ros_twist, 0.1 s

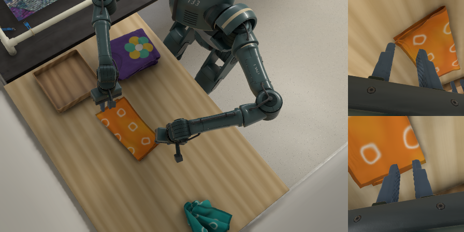R 555 83 870, 20 7 -98, 98 -9 19, 20. L 464 349 909, 12 -28 -95, 78 -57 26, 33. Base. Camera 789 751 2298, -28 -30 -91, -80 60 4

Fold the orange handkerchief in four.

right_twist: {linear: {x: -0.039, y: 0.013, z: 0.020}, angular: {x: 0.07, y: -0.07, z: -0.45}}
right_gripper: {position: 0.024}
left_twist: {linear: {x: 0.038, y: -0.011, z: 0.016}, angular: {x: 0.22, y: -0.09, z: -0.69}}
left_gripper: {position: 0.033}
cmd_vel: {linear: {x: 0.000, y: 0.000}, angular: {z: 0.00}}
